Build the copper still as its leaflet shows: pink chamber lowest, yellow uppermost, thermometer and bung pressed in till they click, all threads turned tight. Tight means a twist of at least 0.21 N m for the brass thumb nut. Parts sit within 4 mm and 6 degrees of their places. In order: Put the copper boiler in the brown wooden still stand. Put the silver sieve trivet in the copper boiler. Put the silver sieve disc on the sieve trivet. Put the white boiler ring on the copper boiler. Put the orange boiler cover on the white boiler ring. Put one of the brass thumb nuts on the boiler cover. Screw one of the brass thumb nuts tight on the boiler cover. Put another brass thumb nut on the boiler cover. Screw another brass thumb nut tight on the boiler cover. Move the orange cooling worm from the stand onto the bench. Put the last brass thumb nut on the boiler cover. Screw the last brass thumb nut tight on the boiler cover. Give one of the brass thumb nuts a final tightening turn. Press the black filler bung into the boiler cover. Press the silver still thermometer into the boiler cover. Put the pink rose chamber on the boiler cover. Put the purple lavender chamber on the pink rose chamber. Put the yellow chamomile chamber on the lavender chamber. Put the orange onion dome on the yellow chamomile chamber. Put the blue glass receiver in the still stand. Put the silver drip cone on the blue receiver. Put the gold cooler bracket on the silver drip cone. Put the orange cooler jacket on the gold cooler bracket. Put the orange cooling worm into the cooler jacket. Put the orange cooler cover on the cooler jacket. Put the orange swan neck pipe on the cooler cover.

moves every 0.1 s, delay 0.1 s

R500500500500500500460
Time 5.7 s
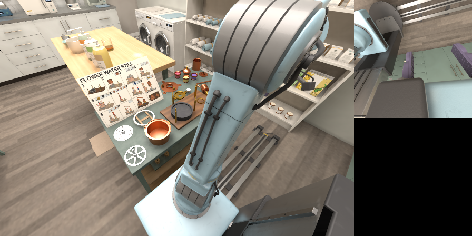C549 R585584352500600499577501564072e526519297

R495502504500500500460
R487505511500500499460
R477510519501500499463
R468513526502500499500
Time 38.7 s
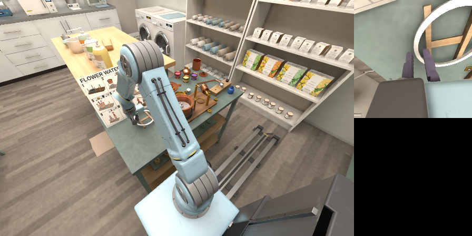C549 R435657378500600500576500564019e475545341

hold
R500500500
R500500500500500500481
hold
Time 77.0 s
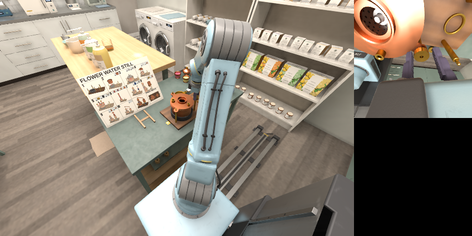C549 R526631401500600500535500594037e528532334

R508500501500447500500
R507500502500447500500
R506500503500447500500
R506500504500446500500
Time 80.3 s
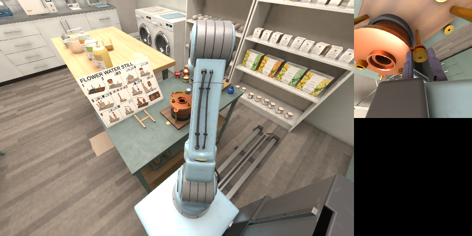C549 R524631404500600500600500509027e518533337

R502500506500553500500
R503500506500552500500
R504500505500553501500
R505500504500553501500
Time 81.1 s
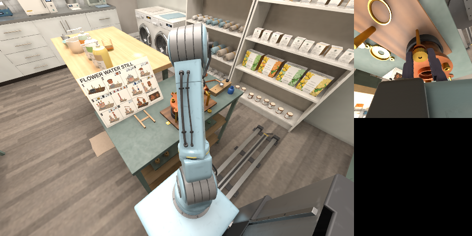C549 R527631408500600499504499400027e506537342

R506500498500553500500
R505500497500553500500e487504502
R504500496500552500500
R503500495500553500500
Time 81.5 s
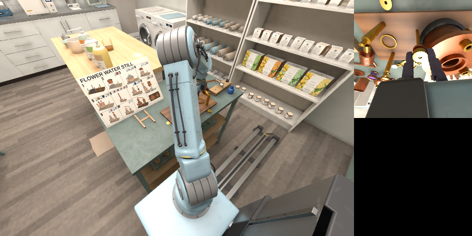C549 R530631407500600500438500422027e499539343

R502500495500553501500
R501500494500553501500
R500500494500552500500
R498500494500552500500
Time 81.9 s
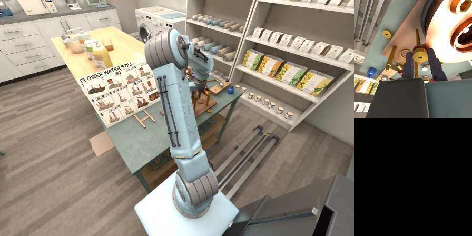C549 R531631404500600500400500502027e491542344

R497500495500551500500
R497500496500541500500
R498500498500528500500e479516506
R498500499500514500500
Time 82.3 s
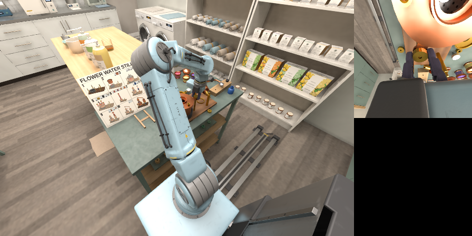C549 R530631402500600500427500568027e481547346

R499500500500504500500
hold
hold
R500500500500499500510
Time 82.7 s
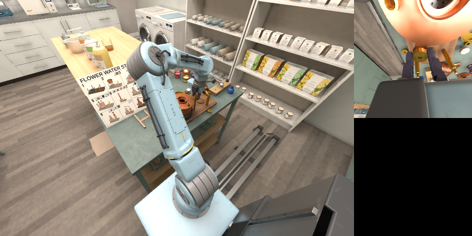C549 R530631402500600500436500577027e477550347

hold
hold
hold
R500500501500492501500
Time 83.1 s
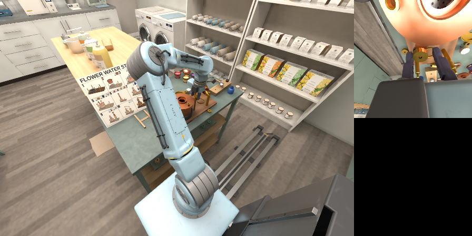C549 R530631402500600500436500577037e477550347

R502500501500479501500
R504500503500464500500
R504500505500452499500
R504500507500446500500
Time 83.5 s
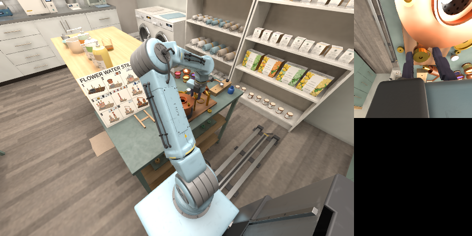C549 R531631402500600500416500554037e482547346

R502500508500445500500
R500500508500444500500
R497499507500444500500
R496500506500444500500
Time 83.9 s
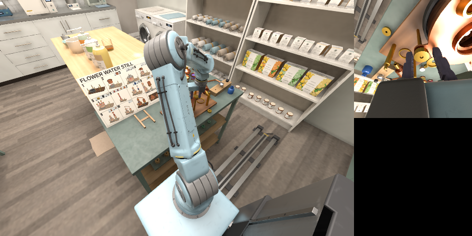C549 R531631406500600499404500474037e493542345

R495500506501445500500
R494500505500446500500
R493499503500445500500
R492500501500445500500
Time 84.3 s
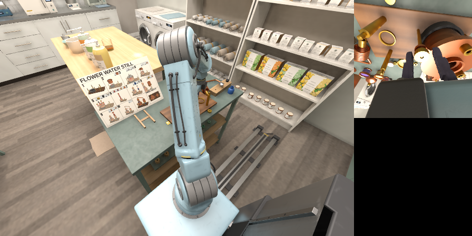C549 R529631408500600500457500410037e501539343

R492500499500445500500
R492500498500445500500
R493500497500444500500
R494500495500445500500
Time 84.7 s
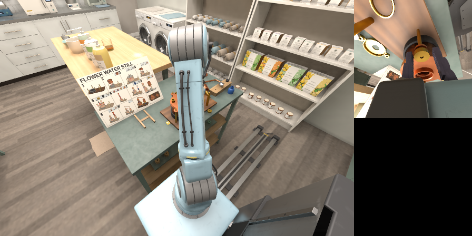C549 R526631408500600500539500408037e508536341

R495500494500445500500
R497499493500445500500
R498500492500444499500
R500501493500451500500
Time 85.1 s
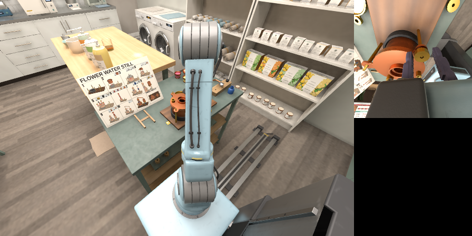C549 R524631406500600499595500469037e514534339

R502500496500464500500
R503499498501478500500
hold
R500500499500499500463
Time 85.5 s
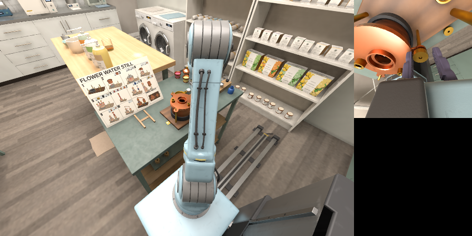C549 R524631403500600500597500525037e518533337

R500500500
R500500500500500500500
hold
hold
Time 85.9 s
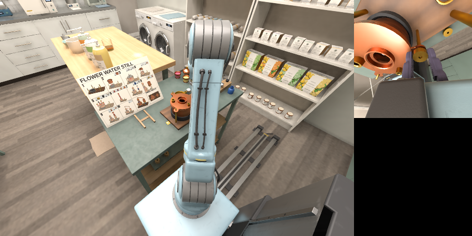C549 R524631403500600500596500527027e518533337

hold
hold
hold
R499500502500514500500
R499500504500530500500
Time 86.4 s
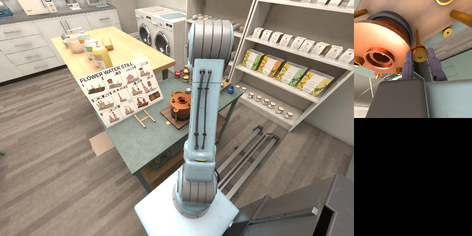C549 R524631403500600500596500527027e518533337

R500500505500542500500
R501500506500550500500
R502500506500553501500
R503500506500555501500
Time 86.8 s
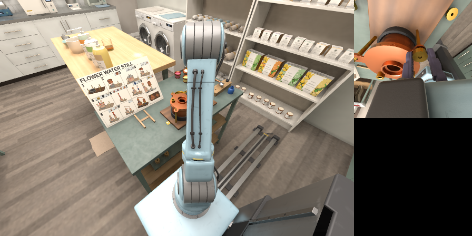C549 R524631405500600500595500468027e513534338

R504501505500555500500
R505501504500555500500
R506501503500554501500e490504505
R506501502500554501500
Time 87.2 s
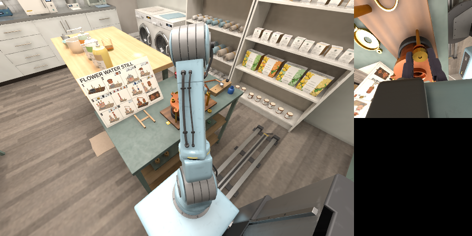C549 R526631407500600500539500408027e507536341

R506501500500554500500
R506501499500554500500
R506501498500555500500
R505501497500555500500
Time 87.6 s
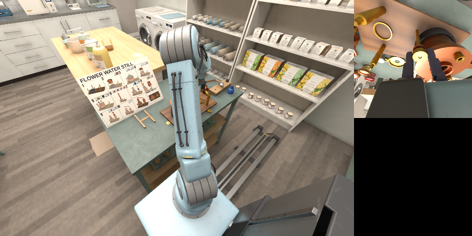C549 R529631407500600500458500409027e501538343

R504501496500555500500
R503501495500555500500
R502501494500554501500
R500501494500555501500
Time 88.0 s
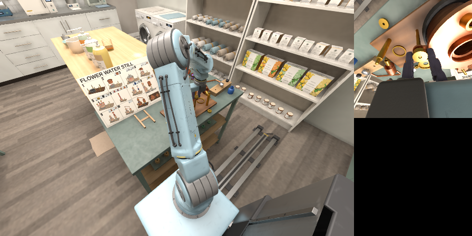C549 R531631405500600500404500471027e492541345

R499501494500555500500
R498501494500553500500
R497501496500542500500e482512504
R498501498500528500500
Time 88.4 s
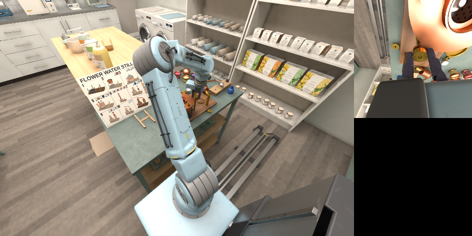C549 R531631403500600500414500551027e481547346

R499501499500515500500
hold
hold
R500501500500500500510
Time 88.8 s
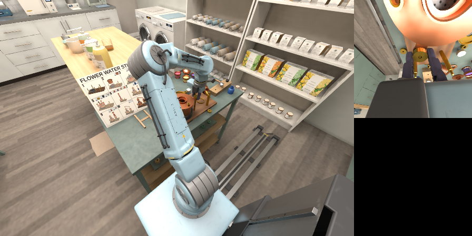C549 R530631402500600500431500572027e478549347

hold
hold
hold
R499499500
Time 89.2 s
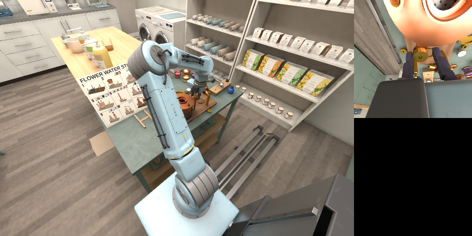C549 R530631402500600500431500572037e478549347

R500493500
R501485499500497501500
R501478499500483501500
R502475499500467500500
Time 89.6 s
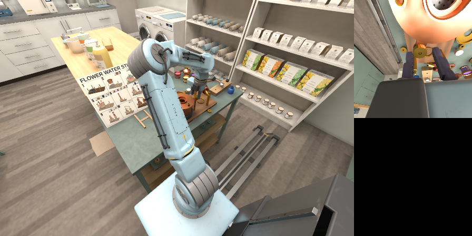C549 R530628402500600500429500571037e479548345

R503475500500458500500
R505474500500454500500
R509476500500454500500
R513478500500454500500
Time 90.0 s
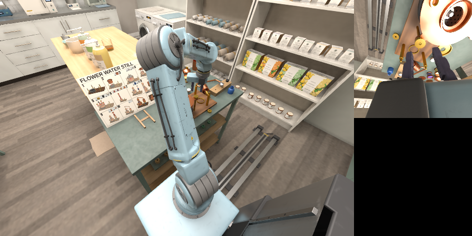C549 R532616402500600500400500510037e489538338

R518484500500453500500
R522490499500454500500
R524494500500456500500
R523497500500457500500
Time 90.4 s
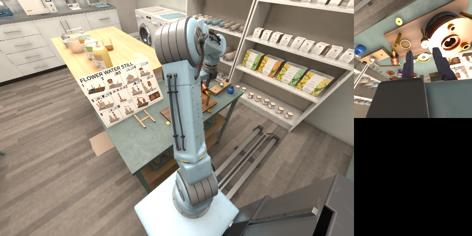C549 R540610401500600500418500443037e501532334

R518506500500458500500
R513516500500457500500
R509523500500456500500
R506525500501454499500
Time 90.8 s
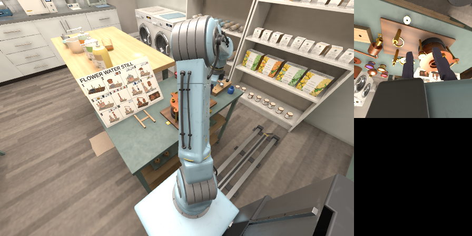C549 R547612401500600499462499407037e510532335

R504525500501453499500
R503525500500453500500
R503526500500453500500
R502526500500453500500
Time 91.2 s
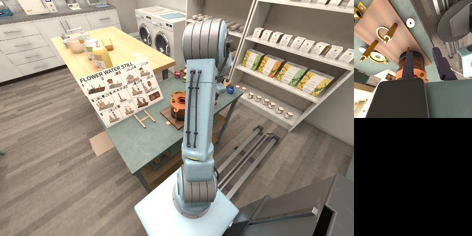C549 R550625401500600500541500409037e516533338

R501526500500453499500
R501526500500454499500
R501526500500454500500
R501526500500453500500
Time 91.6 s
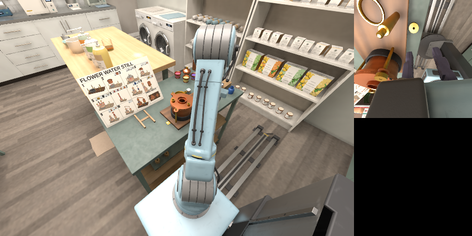C549 R550637401500600499591500458037e523536341

R501526500500452500500
R501525499500454500500
R501524500501456500500
R500522500501460500500
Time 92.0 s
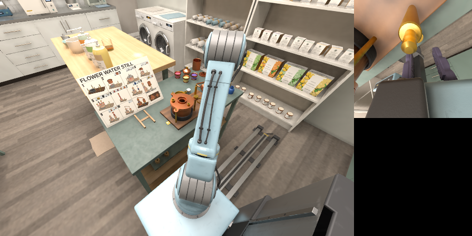C549 R550648401500600499596501528037e531540345

R500517500500469500500
R500511500500481500500
R500505500501491500500
hold
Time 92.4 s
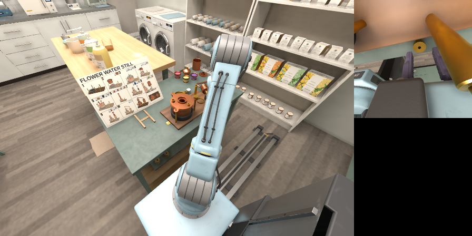C549 R550655401500600500577501564037e537544347

R500500500500500500500
R500500500
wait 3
R499507500500500499500
R498514500
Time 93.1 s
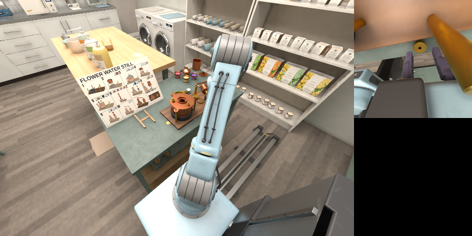C549 R550655401500600500576500565037e537544347

R499516501
R502512501
R502507501
hold
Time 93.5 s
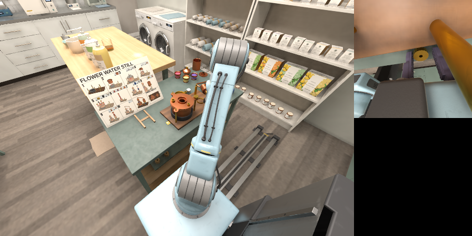C549 R550661401500600500576500565037e538547351

hold
R500499500500500500463
hold
R500500500
hold
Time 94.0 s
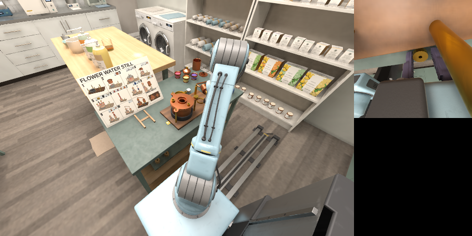C549 R550661402500600500576500565029e538547351

hold
hold
hold
hold
R500493500
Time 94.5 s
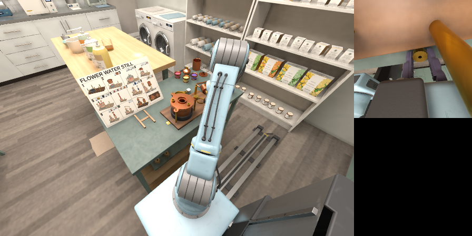C549 R550661402500600500576500565026e538547351

R499483500
R498471500
R496462501500497500500
R493457502500483500500
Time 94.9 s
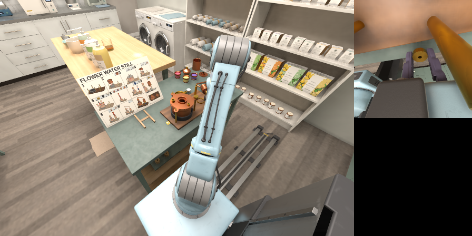C549 R550656402500600500576500565026e536543347

R490457503500467500500
R485460504500460500500
R479463505500458500500
R472467507500457500500
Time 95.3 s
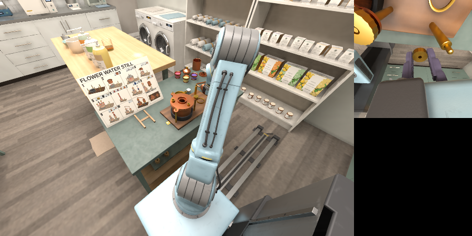C549 R545636403500600500543500590026e535536338

R467473509499457500500
R462482511499457499500
R460489511500457500500
R459495511500457500500e498505509
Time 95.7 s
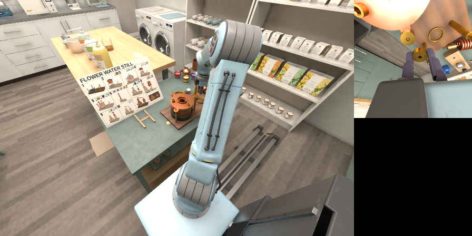C549 R531624407501600500478500598026e532534335

R458498512500457500500
R457501512500458500500
R457502511500458500500
R461503511500460500500
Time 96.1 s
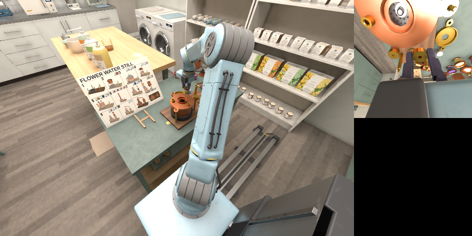C549 R513622412501600500423500564026e530536340

R465504510500465500500
R476505507500474500500
R485506504500483500500
R493504502500492500500
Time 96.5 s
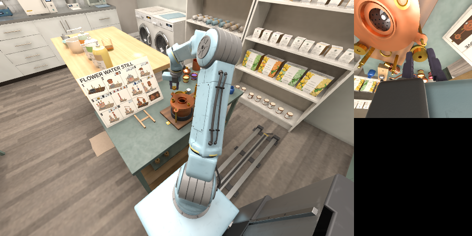C549 R498624416501600501401501516026e528541347

hold
R500499500500500500500
hold
hold
hold
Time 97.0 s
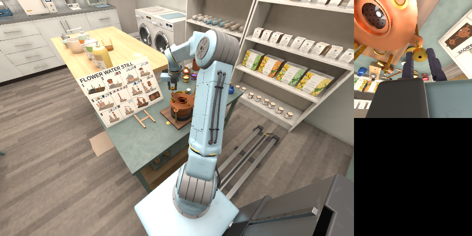C549 R496625417501600501400501509026e527542348

hold
R501503497499500500500
R501507494499500501500
R501509495
R500508498
R500508500
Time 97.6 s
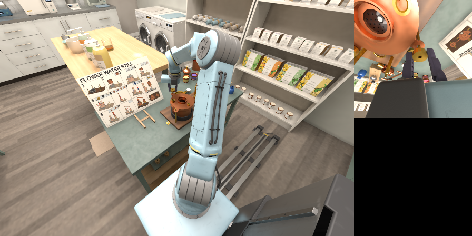C549 R496628415500600500400500509026e528542348

R501508500
R500505500
hold
hold
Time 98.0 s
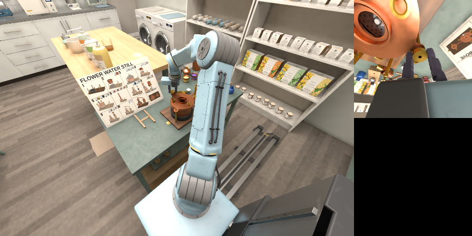C549 R496630415500600500400500509026e528543349

R501502498499513500500
R500502497499528500500
R499502495500541499500
R498502495500550499500
